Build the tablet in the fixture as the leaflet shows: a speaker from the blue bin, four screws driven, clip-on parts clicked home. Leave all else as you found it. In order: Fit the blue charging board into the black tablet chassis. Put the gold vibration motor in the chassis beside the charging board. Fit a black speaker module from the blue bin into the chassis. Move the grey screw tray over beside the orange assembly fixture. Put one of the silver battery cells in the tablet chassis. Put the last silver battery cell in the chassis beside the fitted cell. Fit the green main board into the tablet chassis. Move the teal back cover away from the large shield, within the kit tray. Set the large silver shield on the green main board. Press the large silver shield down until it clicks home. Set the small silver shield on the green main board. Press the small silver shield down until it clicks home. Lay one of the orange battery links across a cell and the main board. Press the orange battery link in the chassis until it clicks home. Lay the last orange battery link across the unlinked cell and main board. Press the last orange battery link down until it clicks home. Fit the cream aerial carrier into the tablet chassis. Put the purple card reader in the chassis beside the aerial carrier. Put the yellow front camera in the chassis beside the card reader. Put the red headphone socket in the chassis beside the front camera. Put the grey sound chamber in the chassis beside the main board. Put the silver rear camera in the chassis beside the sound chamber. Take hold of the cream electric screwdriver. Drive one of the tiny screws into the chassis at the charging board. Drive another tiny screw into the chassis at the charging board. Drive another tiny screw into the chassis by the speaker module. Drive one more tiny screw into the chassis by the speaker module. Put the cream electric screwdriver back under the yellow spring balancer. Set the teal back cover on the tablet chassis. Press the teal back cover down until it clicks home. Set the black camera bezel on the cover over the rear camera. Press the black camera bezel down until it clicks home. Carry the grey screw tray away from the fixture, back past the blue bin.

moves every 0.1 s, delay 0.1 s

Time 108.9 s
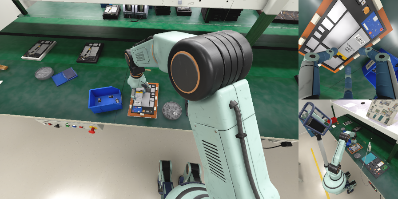C558 R486648357494600499401494489060t500462646i533519647m467519646e525539293 E505558

R500506503500512501500
R500506501
R500504500500501500500
hold
hold
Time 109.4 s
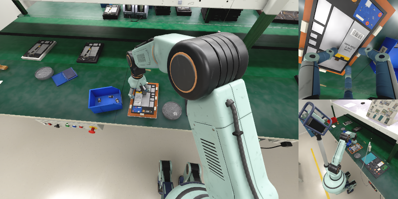C558 R485650359493600501401493511060t500462646i533519647m467519646e525540294 E505558

R499500500
R498500500
hold
R499500500
R498500500
hold
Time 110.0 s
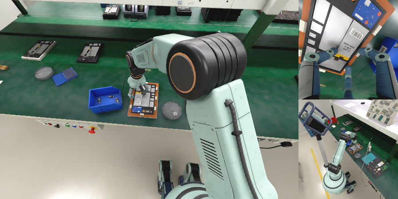C558 R485650359493600501401493511060t500462646i533519647m467519646e525541294 E505558

R499501500
R499501500
R499500500
hold
R501498500
